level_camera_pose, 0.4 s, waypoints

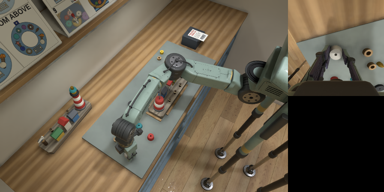R -78 937 334, 0 100 0, -67 0 74, 36. Base. Camera 977, 0 82 57, 100 1 0
R480734333500600500433500574036 B500500500

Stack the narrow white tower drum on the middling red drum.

R493708354500600500433500574026
